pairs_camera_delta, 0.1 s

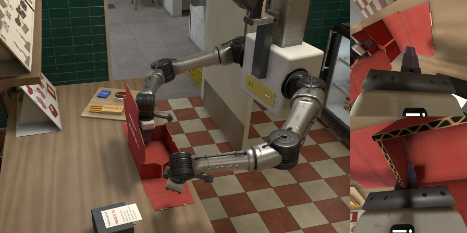R -123 92 1784, -2 86 51, 30 49 -82, 3. L 1 228 1431, -10 43 89, -29 85 -44, 0. Base. Camera 1022, 2 -86 -51

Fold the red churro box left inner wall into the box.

R: position x=+1 y=+4 z=+5 rotation rx=-1.8 ry=+0.3 rz=-0.6 grip=-3 | L: position x=+8 y=+24 z=-17 rotation rx=+5.0 ry=-7.1 rz=-10.1 grip=+1 | base forward=+0 left=+0 turn_left=+0.0
